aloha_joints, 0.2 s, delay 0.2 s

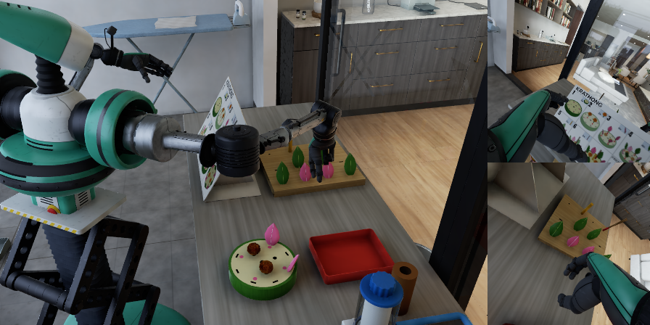R joints 70 99 -71 83 103 -69 -43, 363 -617 143, -29 -20 -93, 86 37 -35, 36, tips 15 21 125, 24 72 126, 7 72 126, -10 40 66, -22 39 60. L joints 44 21 -17 115 61 -77 59, 503 8 324, -12 -85 -51, -99 13 2, 96, tips 15 12 123, 21 -106 124, 4 -106 125, -13 -107 122, -28 -104 102. Torso joints 259. Base. Camera -678 -854 867, 76 35 -54, 40 -92 -3
[0.761, 0.372, -0.293, 2.010, 1.071, -1.336, 1.034, 1.00, 0.015, 0.012, 0.123, 0.021, -0.106, 0.124, 0.004, -0.106, 0.125, -0.013, -0.107, 0.122, -0.028, -0.104, 0.102, 1.229, 1.731, -1.238, 1.454, 1.800, -1.209, -0.748, 0.37, 0.015, 0.021, 0.125, 0.024, 0.072, 0.126, 0.007, 0.072, 0.126, -0.010, 0.040, 0.066, -0.022, 0.039, 0.060, 0.259, 0.000, 0.000, 0.000]

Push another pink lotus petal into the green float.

[0.759, 0.373, -0.292, 2.018, 1.070, -1.338, 1.038, 1.00, 0.015, 0.012, 0.123, 0.021, -0.106, 0.124, 0.004, -0.106, 0.125, -0.013, -0.107, 0.122, -0.028, -0.104, 0.102, 1.229, 1.739, -1.240, 1.461, 1.804, -1.205, -0.749, 0.38, 0.015, 0.021, 0.125, 0.024, 0.073, 0.126, 0.007, 0.072, 0.125, -0.010, 0.040, 0.065, -0.022, 0.039, 0.060, 0.259, 0.041, 0.001, 0.160]
